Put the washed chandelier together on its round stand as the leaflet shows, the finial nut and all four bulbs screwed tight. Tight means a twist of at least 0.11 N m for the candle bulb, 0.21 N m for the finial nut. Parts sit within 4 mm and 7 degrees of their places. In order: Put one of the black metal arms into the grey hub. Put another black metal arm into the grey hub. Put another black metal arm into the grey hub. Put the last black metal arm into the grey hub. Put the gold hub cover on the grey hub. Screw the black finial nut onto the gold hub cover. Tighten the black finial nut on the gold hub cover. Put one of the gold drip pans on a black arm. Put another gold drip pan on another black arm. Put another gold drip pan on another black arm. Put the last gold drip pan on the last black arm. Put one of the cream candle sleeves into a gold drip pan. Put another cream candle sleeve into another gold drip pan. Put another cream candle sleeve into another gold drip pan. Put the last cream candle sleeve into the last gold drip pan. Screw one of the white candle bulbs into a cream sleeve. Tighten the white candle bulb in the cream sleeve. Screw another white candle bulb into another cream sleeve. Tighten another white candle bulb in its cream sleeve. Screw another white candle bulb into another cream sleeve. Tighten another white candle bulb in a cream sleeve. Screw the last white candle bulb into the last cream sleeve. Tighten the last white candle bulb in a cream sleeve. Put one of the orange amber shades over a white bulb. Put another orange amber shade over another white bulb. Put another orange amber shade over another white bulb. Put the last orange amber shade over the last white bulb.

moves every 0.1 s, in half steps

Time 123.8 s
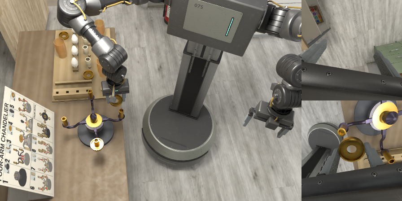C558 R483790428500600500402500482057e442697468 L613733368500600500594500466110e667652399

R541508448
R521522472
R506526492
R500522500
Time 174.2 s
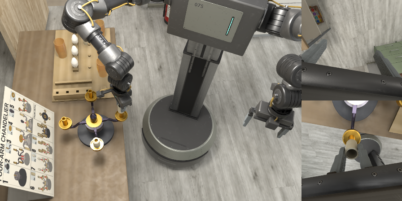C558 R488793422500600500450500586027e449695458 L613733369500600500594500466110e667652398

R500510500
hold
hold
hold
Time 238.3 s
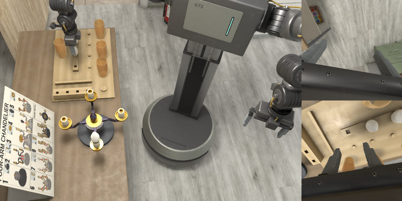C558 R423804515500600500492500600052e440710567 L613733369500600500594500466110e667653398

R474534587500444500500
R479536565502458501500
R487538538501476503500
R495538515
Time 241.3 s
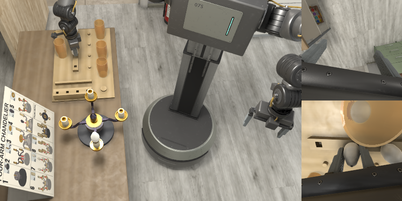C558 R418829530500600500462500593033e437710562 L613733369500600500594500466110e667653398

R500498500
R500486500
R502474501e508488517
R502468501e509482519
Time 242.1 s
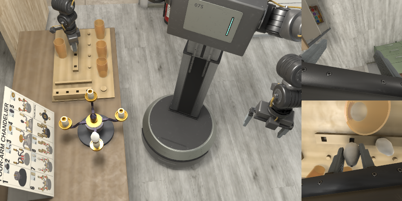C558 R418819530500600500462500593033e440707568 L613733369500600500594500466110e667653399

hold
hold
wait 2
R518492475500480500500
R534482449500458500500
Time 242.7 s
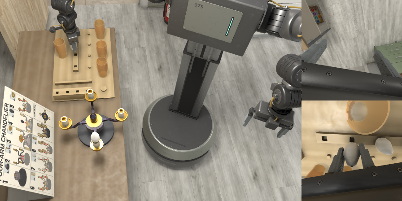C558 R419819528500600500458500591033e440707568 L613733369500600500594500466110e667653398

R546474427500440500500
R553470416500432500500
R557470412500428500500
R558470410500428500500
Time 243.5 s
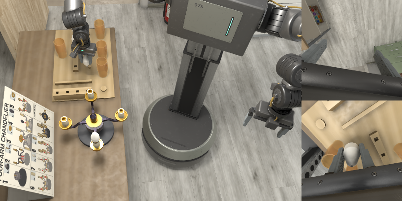C558 R442807494500600500401500514033e431709546 L613733369500600500594500466110e667653398

R557468412500428500500e476504402
R557468412501428498500e480496392
R557470412500428500500
R556472414500428500500
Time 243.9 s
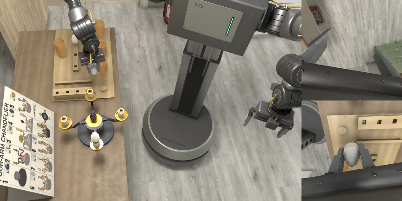C558 R453800475500600500407500462033e427709524 L613733369500600500594500466110e667653398

R559470413501428498500e501478380 Le502500501
R558468410501428498500e510458375
R555468411500428500500e517452378
R557468412500428500500e526452384
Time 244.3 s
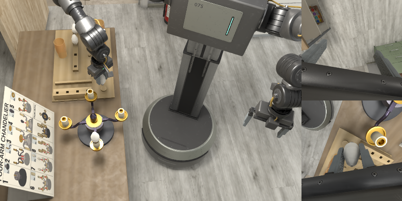C558 R465794457500600500439500421033e429702499 L613733369500600500594500466110e667652398

R558470414500428500500e534458390
R556468414500428500500e540464397
R557468412498428499500e545470404
R557468412498428499500
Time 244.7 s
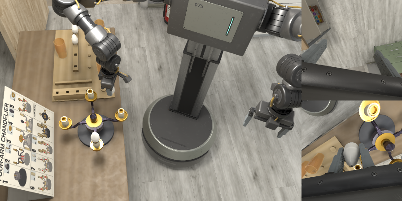C558 R477787439500600500487500401033e437694477 L613732368500600500594500466110e667652398

R556472415500430500500
R551474422500436500500
R535494446500458500500
R520516470498478499500
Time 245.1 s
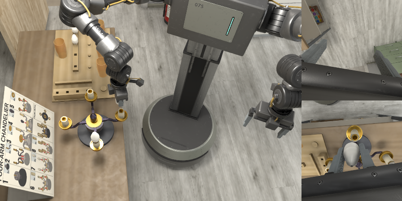C558 R487783423500600500529501404033e447691462 L614733368500600500594500466110e667652398

R507526490
R498522499
R497516503
R500510500
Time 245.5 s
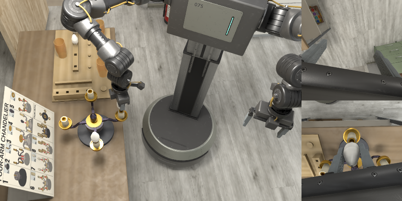C558 R488788422500600500532500405033e447694460 L613733369500600500594500466110e667652398

R503506499
hold
hold
hold
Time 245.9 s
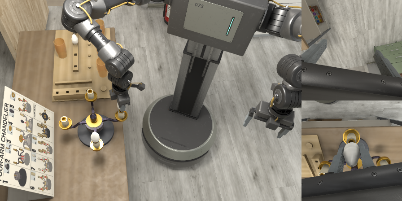C558 R488789422500600500532500405033e447695460 L614733368500600500594500466110e667652398

hold
hold
R500500500
R499500502
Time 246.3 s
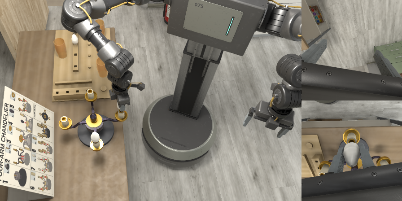C558 R488789422500600500532500405033e447695460 L613733368500600500594500466110e667652398

R499500502
hold
hold
R500502500
R500506500
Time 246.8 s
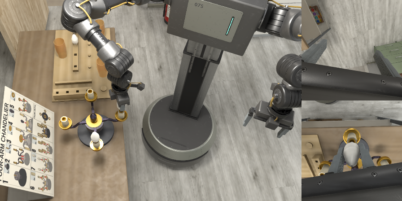C558 R488789422500600500532500405033e447695460 L613733369500600500594500466110e667652398

R500510500
R500510500
R500510500
R500510500
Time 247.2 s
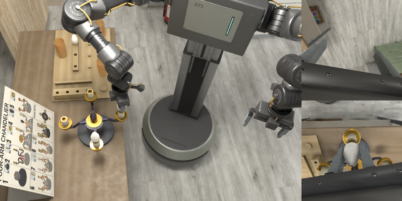C558 R488791422500600500532500405033e447696460 L613733368500600500594500466110e667652398

R500510500
R500508500
R500506500
hold
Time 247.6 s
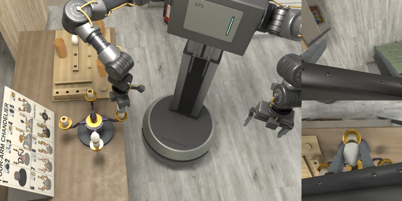C558 R488792422500600500532500405033e448697459 L614733369500600500594500466110e667652398

hold
hold
R500502500500544500505
R500502500500588500500e500504500
R500500500500610500500
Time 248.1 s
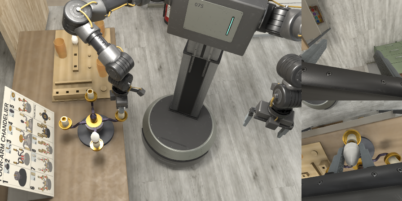C558 R488792422500600500504500400034e448698459 L613733369500600500594500466110e667652398

R500500500498610499500
R500500500498610499500e496508505
R500500500500610500500e503490497
R500500500500612500500
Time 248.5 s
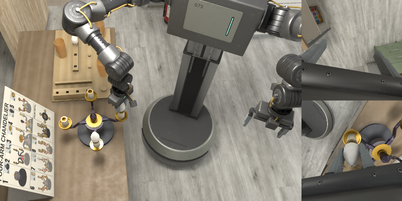C558 R488792422500600500432500427034e448698459 L613733369500600500594500466110e667653398

R500500500500610500500
R500500500500610500500e497510503
R500500500500610500500e500502500
R499500502500610500500e500488500
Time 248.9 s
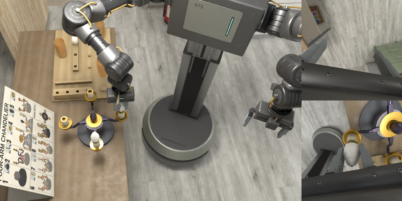C558 R488792422500600500400500498034e447699460 L613733368500600500594500466110e667653398

R499500502500610500500
R500500500500610500500e500500500
R500500500499608502500
R500500500500610500500e500504500
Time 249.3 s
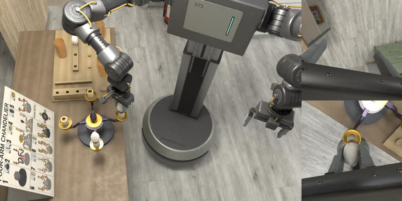C558 R488793422500600500427500569034e447699460 L613733368500600500594500466110e667652398

R499500502500612500500e503494499
R499500502500612500500
R500500500500612500500e500502500
R500500500500610500500
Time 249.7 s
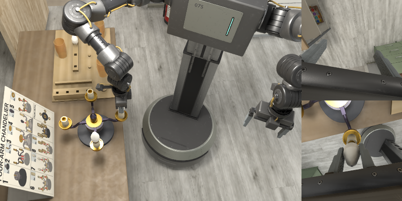C558 R488793422500600500498500600034e447699460 L613733368500600500594500466110e667653398

R500500500500610500500e500504500
R499500502500610500500e506490496
R500500500500610500500
R500502500500610500500
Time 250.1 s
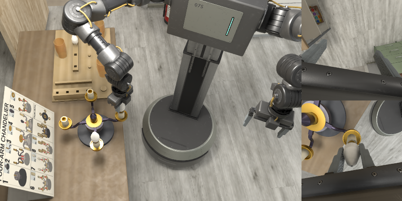C558 R488793422500600500569500572034e447698460 L613733368500600500594500466110e667653398

R500502500500612500500e500508500
R500500500500612500500
R500500500500610500500
R500502500498610499500
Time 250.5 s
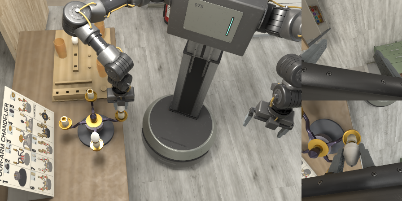C558 R488793422500600500600500501034e447701460 L613733369500600500594500466110e667653398

R500502500498602499500e503490499
R499500502500568500500
R500500500500526500500
hold
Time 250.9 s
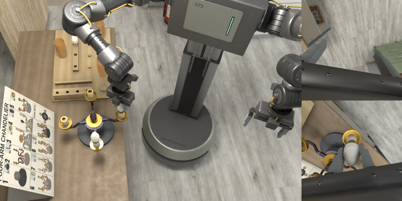C558 R488793422500600500589500454034e447699460 L613733369500600500594500466110e667652398

R500500500500500500500
R499500502500500500510
R499500502500498500500
R499500502500486500500
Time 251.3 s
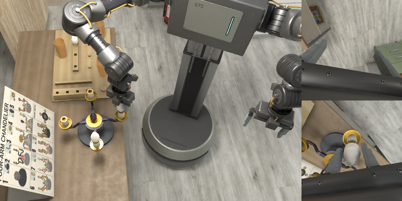C558 R488793422500600500589500455044e447699460 L613733369500600500594500466110e667652398

R500500500500448500500
R500500500500408500500e503486497
R500500500500388500500
R501498498500384500500
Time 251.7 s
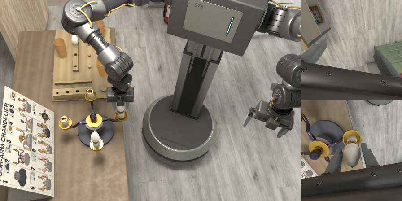C558 R488793422500600500599500517044e448698459 L613733368500600500594500466110e667653398

R500498500500384500500e503486497
R500500500500384500500
R500500500500384500500
R502500501500384500500e503486497
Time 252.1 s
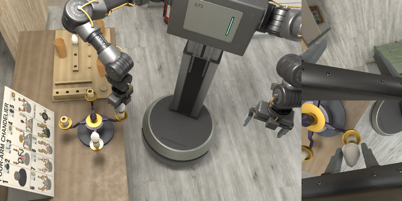C558 R488793422500600500554500584044e448695459 L613733369500600500594500466110e667653398

R500500500500382500500
R500500500500382500500
R500500500500382500500e506484496
R500500500498384499500
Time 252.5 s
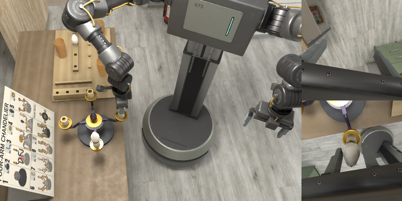C558 R488793422500600500473500596044e450693458 L613733369500600500594500466110e667653398

R500500500500384500500
R499500502500384500500e506484496
R500498500500384500500
R500498500500384500500e500496500
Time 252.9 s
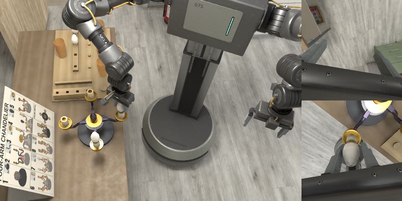C558 R488793422500600500411500546044e451689457 L613733369500600500594500466110e667652398

R502500501500384500500
R499500502500384500500
R500500500500384500500
R500500500500384500500e497504503
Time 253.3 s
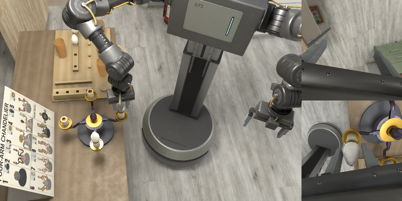C558 R488793422500600500406500465044e451689457 L613733369500600500594500466110e667652398

R500500500500382500500
R500500500500382500500
R500498500500384500500
R502500501500384500500e494506504
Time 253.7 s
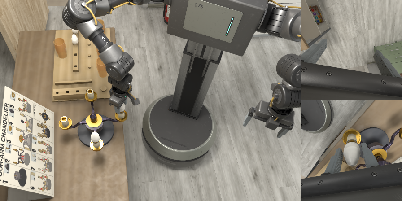C558 R488793422500600500463500407044e451689457 L613733368500600500594500466110e667653398

R500500500500384500500
R500500500500384500500
R500500500500384500500
R500500500500392500485
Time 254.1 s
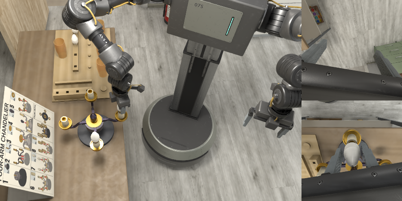C558 R488793422500600500544500410044e451689457 L613733369500600500594500466110e667653398

R500500500500434500500
R500498500500486500500
R499500502500546500500
R499500502500590500500
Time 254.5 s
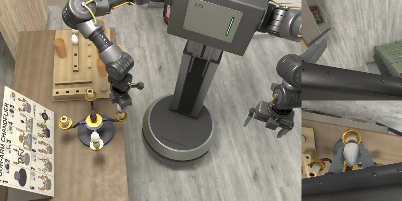C558 R488793422500600500542500409034e451689457 L613733368500600500594500466110e667653398

R499500502500614500500
R499500502500618500500
R499500502500616500500e494510504
R500500500500614500500
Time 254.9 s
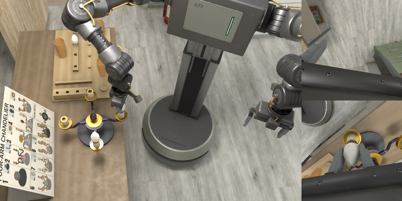C558 R488793422500600500461500408033e450692458 L613733368500600500594500466110e667652398

R500500500500616500500
R500500500500616500500
R499500502500616500500e497510503
R499500502500614500500
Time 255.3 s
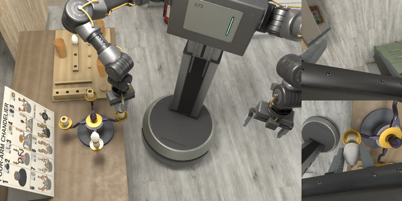C558 R488793422500600500406500466033e449695458 L613733368500600500594500466110e667652398

R499500502500616500500
R500500500500616500500
R502500501500616500500e500508500
R502500501499616502500
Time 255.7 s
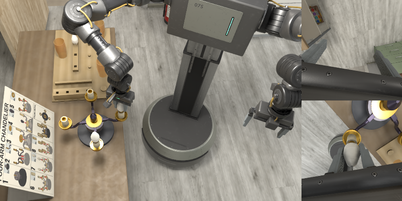C558 R488793422500600500411500546033e448697459 L613733368500600500594500466110e667653398

R502500501499614502500
R500500500500616500500
R500500500500616500500
R502500501500616500500e500508500
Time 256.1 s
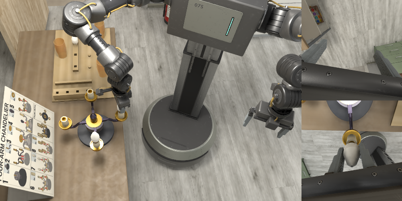C558 R488793422500600500474500596033e447700460 L613733368500600500594500466110e667653398

R502500501500616500500e503488497
R502500501500616500500
R500500500500616500500e503500499
R500500500500616500500
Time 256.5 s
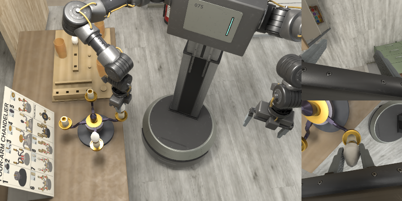C558 R488794422500600500553500585033e447700459 L613733368500600500594500466110e667653398

R500500500500616500500
R500500500500616500500e503494497
R500500500500616500500
R500500500500616500500e500494500
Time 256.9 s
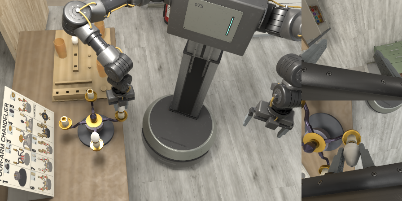C558 R488794422500600500598500519033e447700460 L613733369500600500594500466110e667652398

R500500500499616502500
R500500500500608500500
R500500500500570500500
R500500500500528500500
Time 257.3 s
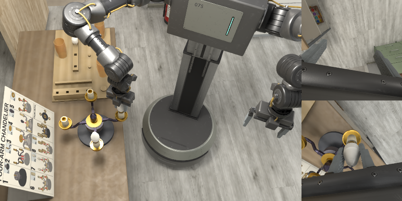C558 R488794422500600500591500458033e447701460 L613733369500600500594500466110e667652398

hold
hold
R500500500500496500510
R499500502500484500500
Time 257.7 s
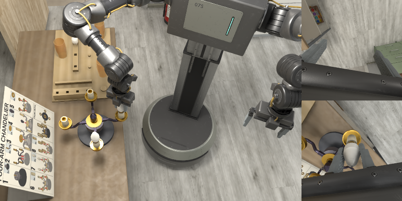C558 R488794422500600500591500460033e447701460 L613733369500600500594500466110e667652398

R499500502500448500500
R500500500500410500500e501486498
R500500500500388500500
R500498500500384500500
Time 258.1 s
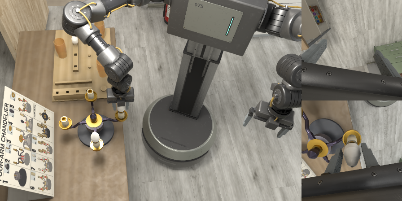C558 R488794422500600500598500522043e447700459 L613733369500600500594500466110e667652398

R502500501500382500500e503486497
R500500500500382500500
R500500500500384500500
R500498500500386500500e503484497
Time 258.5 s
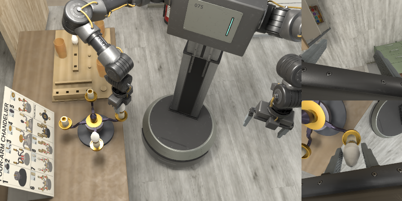C558 R488794422500600500549500587043e448697459 L613733368500600500594500466110e667653399

R500500500500384500500
R500500500500384500500
R500500500500384500500e503486497
R500498500500384500500
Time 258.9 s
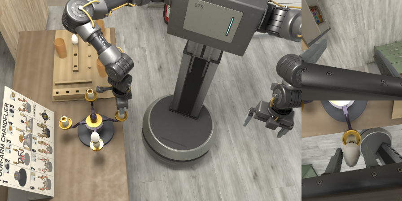C558 R488794422500600500469500595043e449695458 L613733368500600500594500466110e667653398

R500498500500384500500
R501500503500384500500e506486496
R499500502498384499500
R500500500498384499500
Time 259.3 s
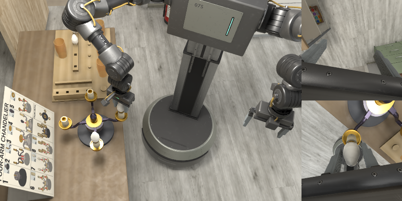C558 R488794422500600500409500541043e450692457 L613733368500600500594500466110e667653398

R500500500500382500500e506482496
R500500500500384500500e503496497
R500498500500384500500
R500500500500382500500
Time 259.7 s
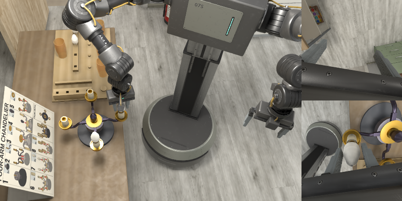C558 R488794422500600500408500460043e450690457 L613733368500600500594500466110e667653398

R500500500500382500500
R500500500500384500500e500504500
R500500500500384500500e494512504
R500500500500384500500
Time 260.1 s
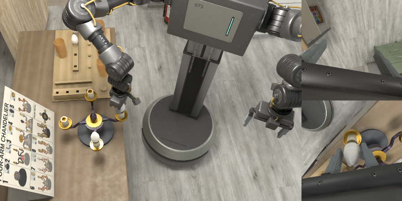C558 R488794422500600500468500405043e450691457 L613733368500600500594500466110e667653398

R500500500500384500500
R499500502500384500500
R502498501500384500500e509482495
R502498501500392500485
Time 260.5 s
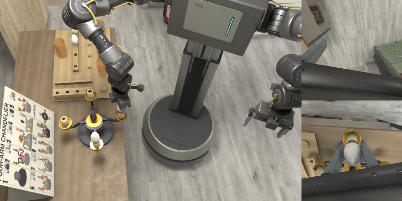C558 R488794422500600500549500413043e451689457 L613733369500600500594500466110e667653398

R500500500500434500500
R498500499500488500500
R498500499500548500500
R500500500500590500500
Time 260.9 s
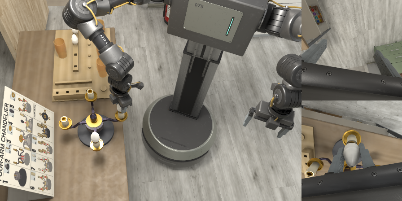C558 R488794422500600500546500411034e452688456 L613733369500600500594500466110e667653398

R499500502500612500500e494510504
R499500502500616500500
R499500502500616500500
R500500500500616500500
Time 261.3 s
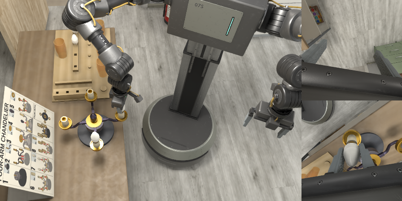C558 R488794422500600500466500406034e450691457 L613733368500600500594500466110e667652398

R500500500500616500500
R499500502500616500500e497510503
R499500502500616500500
R499500502500616500500
